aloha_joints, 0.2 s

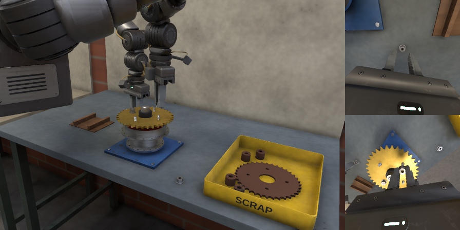R joints 110 11 -112 118 -65 10 -155, 431 -87 183, 0 0 -100, -18 -98 0, 16. L joints 99 18 -125 104 -57 1 3, 490 164 60, -1 0 -100, -17 99 0, 31. Torso joints 751. Base. Camera -54 -786 471, 57 74 -36, 80 -60 3
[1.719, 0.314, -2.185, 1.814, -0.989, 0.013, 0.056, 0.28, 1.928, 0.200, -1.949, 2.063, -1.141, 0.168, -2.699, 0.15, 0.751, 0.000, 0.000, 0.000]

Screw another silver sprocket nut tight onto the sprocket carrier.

[1.719, 0.314, -2.185, 1.814, -0.989, 0.013, 0.056, 0.28, 1.917, 0.197, -1.953, 2.066, -1.139, 0.154, -2.698, 0.00, 0.751, 0.000, 0.000, 0.000]
